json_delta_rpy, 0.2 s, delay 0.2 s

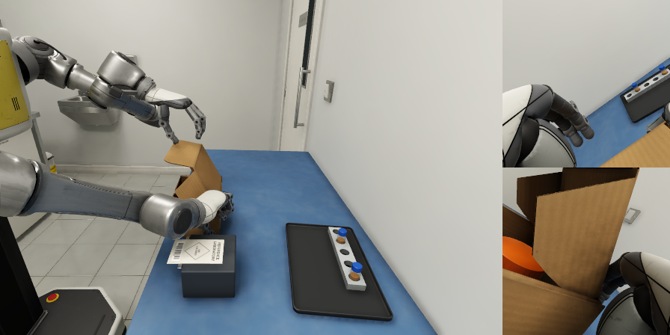R 707 -109 55, 23 41 -88, 46 75 47, 65, tips 12 10 134, 26 91 136, 7 91 135, -11 44 72. L 612 0 259, 28 1 -96, -96 -1 -28, 51, tips 13 -17 134, 25 -84 136, 6 -84 135, -11 -84 131. Base. Camera 750 -716 480, 6 91 -40, 100 -5 4

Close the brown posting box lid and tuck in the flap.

{"right": {"position": {"x": -0.1, "y": 0.4, "z": 0.1}}, "left": {"position": {"x": -0.1, "y": -1.9, "z": -0.2}}}
